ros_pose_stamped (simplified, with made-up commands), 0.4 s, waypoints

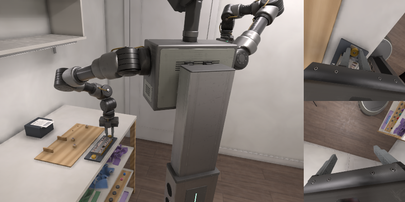R 419 -447 491, 0 0 -100, 0 100 0, 110. L 354 321 30, 0 0 -100, -27 -96 0, 24. Base. Camera -763 423 742, 87 -29 -39, -29 -95 4
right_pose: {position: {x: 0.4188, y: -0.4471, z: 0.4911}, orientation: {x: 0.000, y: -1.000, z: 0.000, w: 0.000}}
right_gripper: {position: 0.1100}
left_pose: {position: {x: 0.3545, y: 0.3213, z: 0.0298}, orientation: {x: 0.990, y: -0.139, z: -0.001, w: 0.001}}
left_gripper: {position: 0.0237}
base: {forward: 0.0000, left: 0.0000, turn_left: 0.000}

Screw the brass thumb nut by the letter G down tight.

right_pose: {position: {x: 0.4190, y: -0.4470, z: 0.4910}, orientation: {x: 0.000, y: -1.000, z: 0.000, w: 0.000}}
left_pose: {position: {x: 0.3545, y: 0.3214, z: 0.0296}, orientation: {x: 0.831, y: -0.556, z: -0.001, w: 0.001}}
left_gripper: {position: 0.0387}
base: {forward: 0.0000, left: 0.0001, turn_left: 0.000}
